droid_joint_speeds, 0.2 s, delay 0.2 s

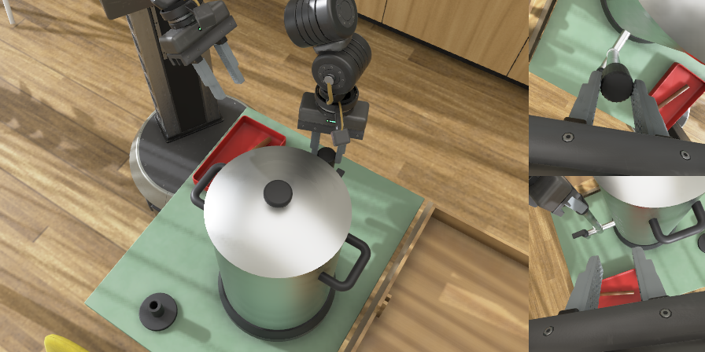R joints 130 18 -99 109 -69 4 -17, 554 -60 426, 53 22 -82, 38 -93 0, 34. L joints 112 -2 -118 51 -72 33 106, 674 73 290, 12 -9 -99, -62 -78 0, 33. Torso joints 730. Camera 1101 -245 1108, -46 21 -86, 44 90 -2

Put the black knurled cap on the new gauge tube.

[0.02, 0.02, 0.01, 0.05, -0.01, 0.00, 0.03, 0.69, 0.08, -0.05, -0.35, 0.02, 0.34, 0.44, -1.19, 0.78, 0.000]
